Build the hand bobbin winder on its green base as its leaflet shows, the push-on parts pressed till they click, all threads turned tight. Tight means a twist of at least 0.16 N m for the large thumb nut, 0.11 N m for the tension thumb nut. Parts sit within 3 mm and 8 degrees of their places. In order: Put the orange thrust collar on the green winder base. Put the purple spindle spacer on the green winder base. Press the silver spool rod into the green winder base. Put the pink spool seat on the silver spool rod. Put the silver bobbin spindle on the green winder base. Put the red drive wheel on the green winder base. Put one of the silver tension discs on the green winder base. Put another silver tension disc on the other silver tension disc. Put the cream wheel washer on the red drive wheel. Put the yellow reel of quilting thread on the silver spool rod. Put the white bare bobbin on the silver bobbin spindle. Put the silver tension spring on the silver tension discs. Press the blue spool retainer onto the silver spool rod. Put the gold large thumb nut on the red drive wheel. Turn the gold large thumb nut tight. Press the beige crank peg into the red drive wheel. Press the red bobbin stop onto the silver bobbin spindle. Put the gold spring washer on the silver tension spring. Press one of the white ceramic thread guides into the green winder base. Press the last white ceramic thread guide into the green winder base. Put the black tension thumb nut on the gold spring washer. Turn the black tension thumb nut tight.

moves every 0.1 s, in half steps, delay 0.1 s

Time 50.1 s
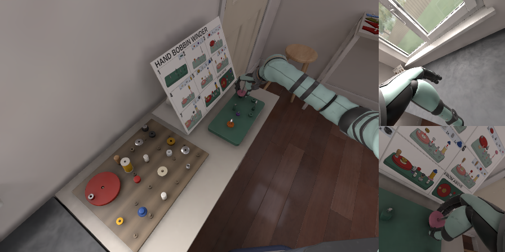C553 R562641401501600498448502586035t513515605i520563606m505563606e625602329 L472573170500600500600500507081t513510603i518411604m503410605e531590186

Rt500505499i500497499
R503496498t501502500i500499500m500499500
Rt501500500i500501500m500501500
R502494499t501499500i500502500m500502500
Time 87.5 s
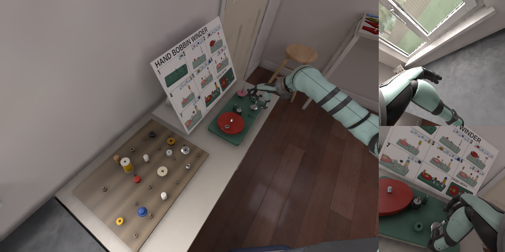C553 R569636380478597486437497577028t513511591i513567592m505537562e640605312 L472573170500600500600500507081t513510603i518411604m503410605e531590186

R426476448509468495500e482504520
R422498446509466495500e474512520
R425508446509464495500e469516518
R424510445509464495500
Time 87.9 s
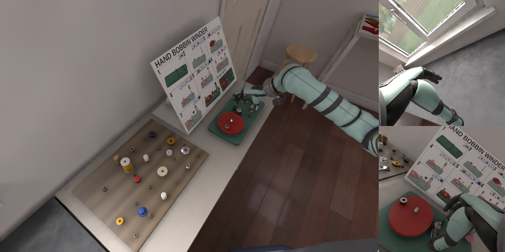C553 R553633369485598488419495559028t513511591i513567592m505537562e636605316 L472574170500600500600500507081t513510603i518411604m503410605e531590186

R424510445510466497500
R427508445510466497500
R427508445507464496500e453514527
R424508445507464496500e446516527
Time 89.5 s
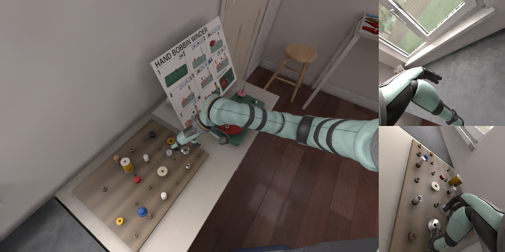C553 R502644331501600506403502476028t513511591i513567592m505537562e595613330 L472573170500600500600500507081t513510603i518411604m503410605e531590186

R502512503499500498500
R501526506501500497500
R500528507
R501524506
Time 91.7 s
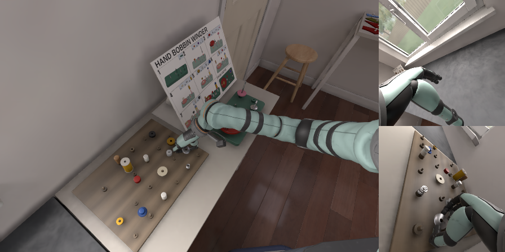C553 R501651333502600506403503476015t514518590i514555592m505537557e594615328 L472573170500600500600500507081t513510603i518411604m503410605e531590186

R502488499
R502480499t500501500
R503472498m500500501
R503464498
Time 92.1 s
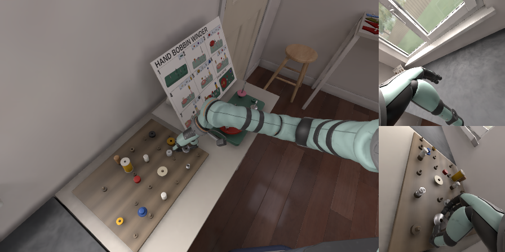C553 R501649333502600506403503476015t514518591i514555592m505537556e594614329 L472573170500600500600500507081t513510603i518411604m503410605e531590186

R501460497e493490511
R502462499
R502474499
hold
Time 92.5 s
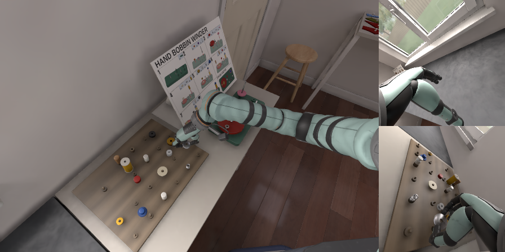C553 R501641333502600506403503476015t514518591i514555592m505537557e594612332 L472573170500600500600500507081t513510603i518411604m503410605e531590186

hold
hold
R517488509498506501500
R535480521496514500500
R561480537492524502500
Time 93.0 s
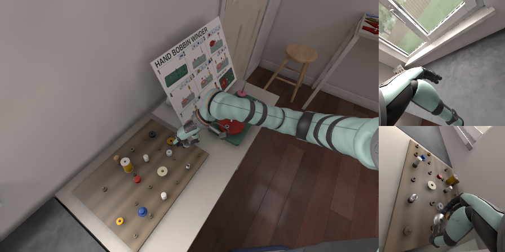C553 R503640334502600505403503478015t514518591i514555592m505537557e595611333 L472574170500600500600500507081t513510603i518411604m503410605e531590186

R580482551491530505500e575494486
R588484555489532504500e577496478
R589486557489534504500e575492477
R589486557490534503500t500503499i501495498e571488475
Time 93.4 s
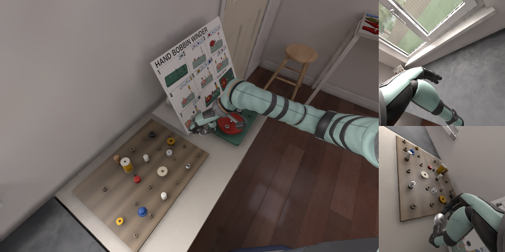C553 R518637344499600497400499499015t514518591i514555592m505537557e611609331 L472573170500600500600500507081t513510603i518411604m503410605e531590186

R589488554490534503500m500500499e565488472
R589490554490534503500t500504499i501494498m500500498e559488470
R589490557489534504500t500504498e554486473
R588490555489534504500m500501498e546484476
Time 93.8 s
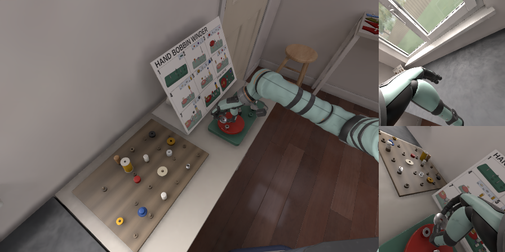C553 R537634357494599490403497525014t514519592i515555591m505537556e626606325 L472573170500600500600500507081t513510603i518411604m503410605e531590186

R584492553490534503500e540486477
R582492550490532503500e533486481
R580492551490530503500e529486483
R577494548492530502500t500503498e524486486
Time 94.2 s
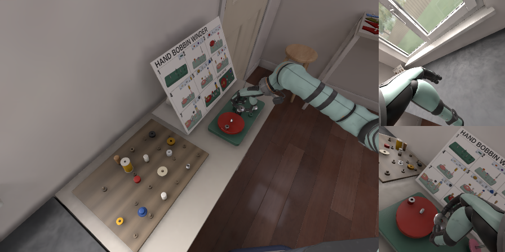C553 R555633370488598483413497549014t514519592i515555592m505538554e636603320 L472573170500600500600500507081t513510603i518411604m503410605e531590186

R572496544492528502500e519488489
R558500536494522501500m500500499e512494493
R542502524497516502500
R522500510498508501500
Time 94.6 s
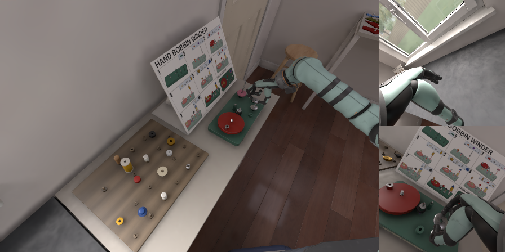C553 R570633380482596480425500566015t514519592i515555592m505538554e640600317 L472573170500600500600500507081t513510603i518411604m503410605e531590186

Rt500502498i501495498
Rt499501498i500496499m500500502
hold
R502494499m500499503
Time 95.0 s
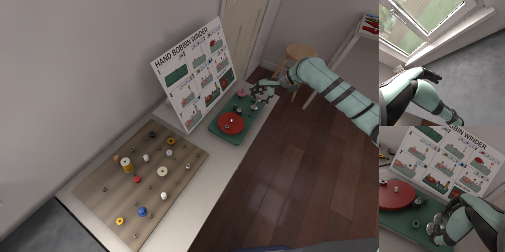C553 R572633382481596480427500568015t514519592i515555592m505538554e641600317 L472573170500600500600500507081t513510603i518411604m503410605e531590186

R502486499501500497500
R500480500499500494500
R500486500494500485500
R498498501491500480500
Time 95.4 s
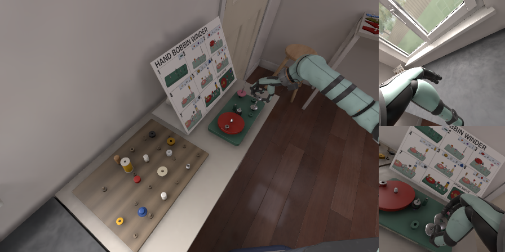C553 R572631382483596479427502568015t513518591i514555592m505537557e641598319 L472573170500600500600500507081t513510603i518411604m503410605e531590186

R497510499493500483500
R500514500496500489500
R502506499
hold
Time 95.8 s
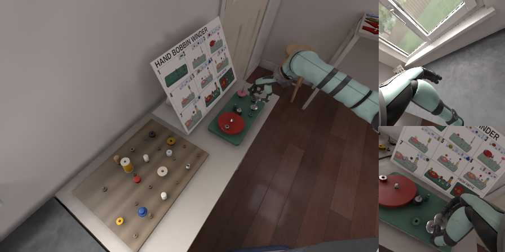C553 R572633382495597474428515568015t513518591i514555592m505537557e640594324 L472573170500600500600500507081t513510603i518411604m503410605e531590186

R502496496
hold
hold
R502498499
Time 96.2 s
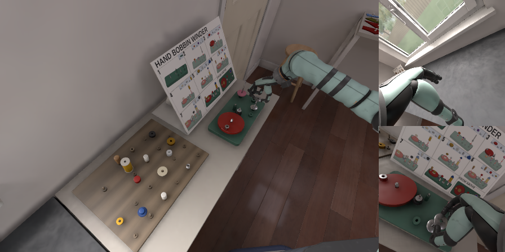C553 R572634382496597474428515568015t513518591i514555592m505537557e640594324 L472573170500600500600500507081t513510603i518411604m503410605e531590186

R501500497503500501500
R501502497504500500500
R501502497
R502504496
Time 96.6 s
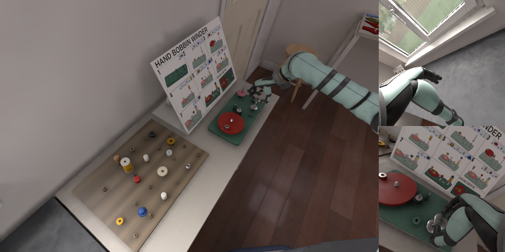C553 R572634382496597476428514568015t513518591i514555592m505537557e640594323 L472573170500600500600500507081t513510603i518411604m503410605e531590186

R503506498
R502502499
hold
hold
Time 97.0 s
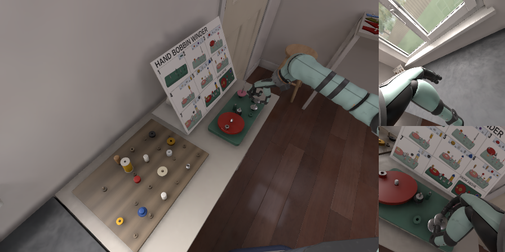C553 R572636382496597476428514568015t513518591i514555592m505537557e640595323 L472573170500600500600500507081t513510603i518411604m503410605e531590186

R501504497
R502514499
R502516499
R503516498
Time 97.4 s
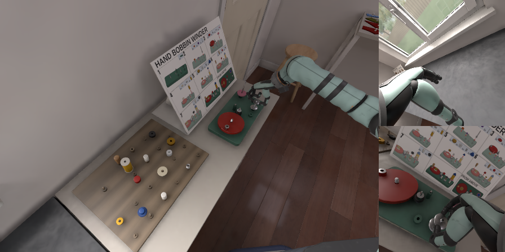C553 R572638382496597476428514568015t513518591i514555592m505537557e639596323 L472573170500600500600500507081t513510603i518411604m503410605e531590186

R503516498
R501516497e491518492
R501516497
R502514499
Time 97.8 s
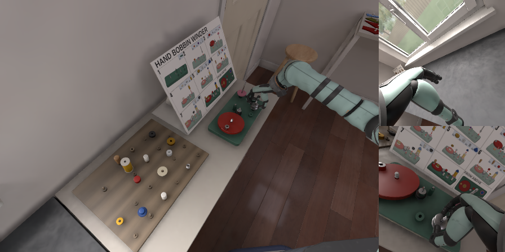C553 R572643382496597476428514568015t513518591i514555592m505537557e638599321 L472573170500600500600500507081t513510603i518411604m503410605e531590186

R502508499
hold
hold
hold
Rt501503499i501496499
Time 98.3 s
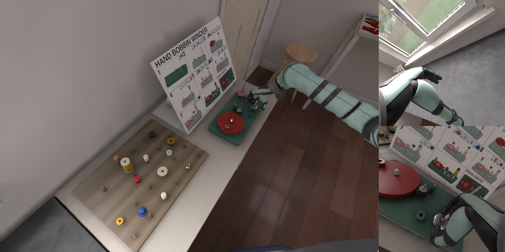C553 R572644382496597476428514568015t513518591i515554591m505537557e637601321 L472573170500600500600500507081t513510603i518411604m503410605e531590186

R503498498t500501499i500498499
R503496498t499500500i500500501
Rt500499499i500501500
R501494497t500498500i500502500
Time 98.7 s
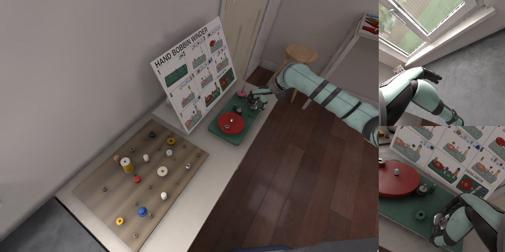C553 R572644382496597476428514568015t513518591i515555591m505537557e637600321 L472573170500600500600500507081t513510603i518411604m503410605e531590186

R501492497t500497500i500502500
Rt499496500i499503500
R503492498t499493500i498509500m500500502
R502490499t500496500i499509500m500500504
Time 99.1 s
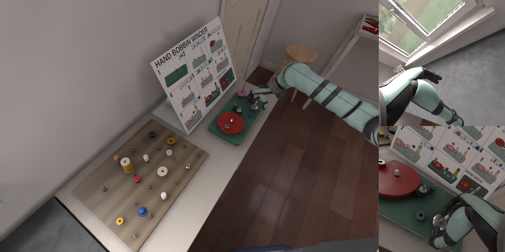C553 R572644382496597476428514568020t513515591i514557591m505537557e637600321 L472573170500600500600500507081t513510603i518411604m503410605e531590186

R493476492503498501500t500499500m500500504
R477456481503494501500t501501499m500500503
R457450465503488501500m500500502
R435460448504482500500
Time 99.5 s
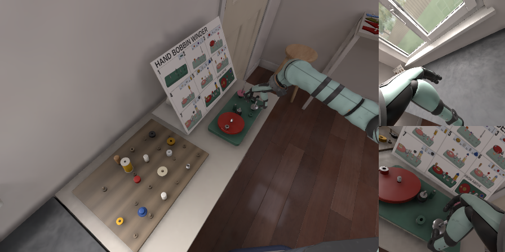C553 R570639380496597477427513567027t513512591i513566592m505537561e639598322 L472573170500600500600500507081t513510603i518411604m503410605e531590186

R422472437505478501500e481506516
R416484435505478501500e471516514
R413492435505480501500e463518519
R415494434505482501500e459518521
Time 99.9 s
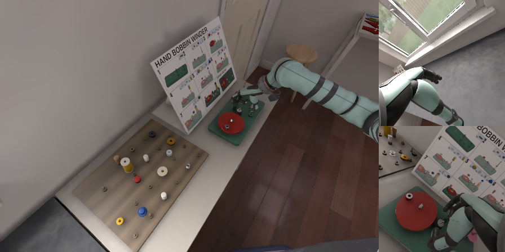C553 R553633367500598481417510555027t514512590i513566592m505536562e635598325 L472573170500600500600500507081t513510603i518411604m503410605e531590186

R417494433505484501500e453518523
R415494434505484501500e447518524
R415494434505486501500e438520525
R415496434507488500500e431522521
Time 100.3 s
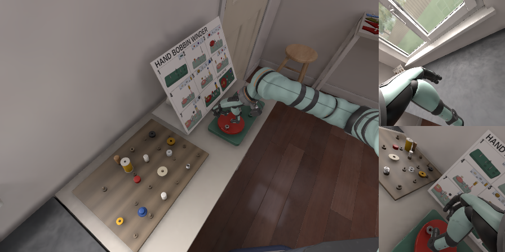C553 R534633353502599486411508545027t514512590i513566592m505536562e624602330 L472573170500600500600500507081t513510603i518411604m503410605e531590186

R417496433507492500500e425522518
R417494433505494501500e418522515
R415494434506494503500
R415494434506496503500
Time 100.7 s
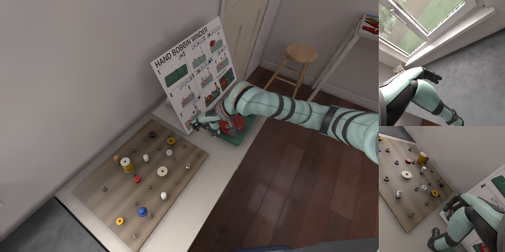C553 R515633338503600492408506539027t514512590i513566592m505536562e607607334 L472573170500600500600500507081t513510603i518411604m503410605e531590186

R418494434504498502500
R421496435504500502500
R424500438506502503500e408524473
R426506441506502503500e414524464
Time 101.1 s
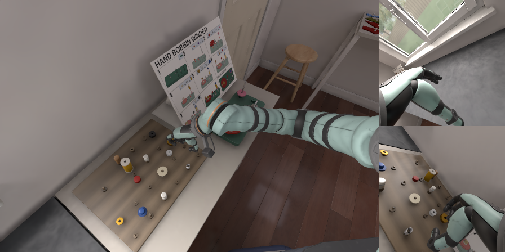C553 R497632323501600496407503538027t514512590i513566592m505536562e587611333 L472573170500600500600500507081t513510603i518411604m503410605e531590186

R441514451504500502500
R463520468503500501500
R481518483
R495506491
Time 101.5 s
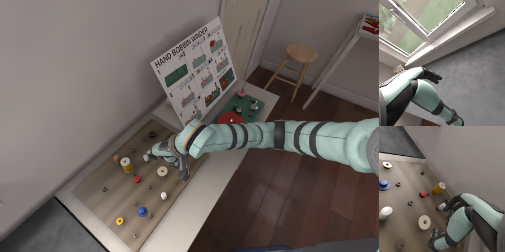C553 R484636313501600500408501539027t514512590i513566592m505536562e572615326 L472574170500600500600500507081t513510603i518411604m503410605e531590186

hold
hold
hold
Rt500500501i500501501m500500501
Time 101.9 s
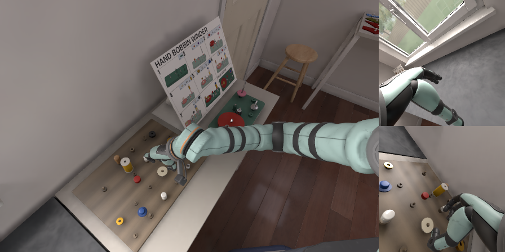C553 R483637312500600500408500539027t514512590i513566592m505536562e572615325 L472573170500600500600500507081t513510603i518411604m503410605e531590186

Rt500497506i500506508m500501510
Rt501490512i502514513m499508527
Rt500482512i504518510m499532539
Rt500483507i506514504m500550531
Rt499489501i505507500m501539514
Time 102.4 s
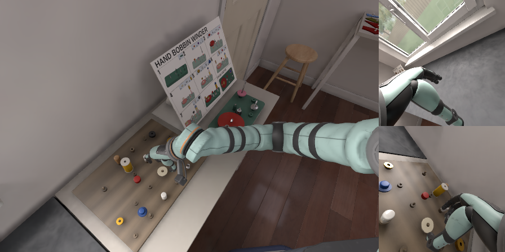C553 R483637312500600500408500539049t514502603i515582604m504545591e572615325 L472573170500600500600500507081t513510603i518411604m503410605e531590186

Rt499494499m501524502
Rm501510499
hold
hold
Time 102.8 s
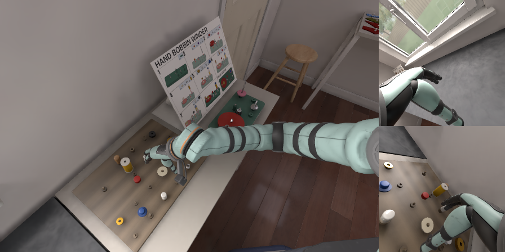C553 R483637312500600500408500539081t513490603i520589604m505587605e572615326 L472573170500600500600500507081t513510603i518411604m503410605e531590186

R502498499t500506501i500491501m500494500
Rt500512501i500485501m500488500
R502500499t500515501i500486501m500488500
Rt500513500i500488500m500488500
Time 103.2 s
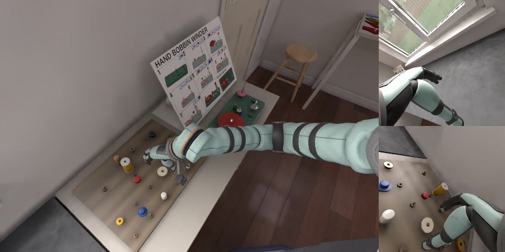C553 R483638312500600500408500539068t513498604i520577605m505581605e572615326 L472573170500600500600500507081t513510603i518411604m503410605e531590186

R502498499t500512500i500495500m500488500
R502498499t500506500i500496500m500495500
R503500498t500505500i500496500m500495500
Ri500498500m500499500
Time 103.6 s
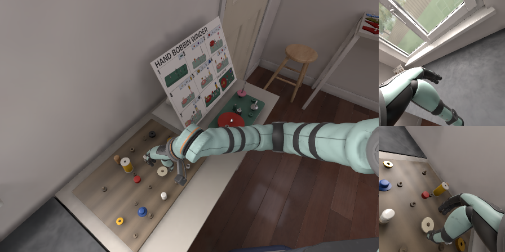C553 R483638312500600500408500539046t513510605i520569605m505569605e572615325 L472573170500600500600500507081t513510603i518411604m503410605e531590186

R501498497t500507500i500497500m500497500
R501502497t500501500i500499500m500499500
R501516497t500505500i500496500m500496500
R502530499t500498500i501500500m500499500
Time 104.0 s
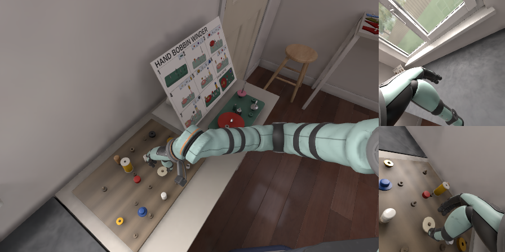C553 R482640312500600500408500539040t513514605i520566605m505567605e572615325 L472573170500600500600500507081t513510603i518411604m503410605e531590186

R502534499i500501500
R502530499501500502500
R503516498
hold
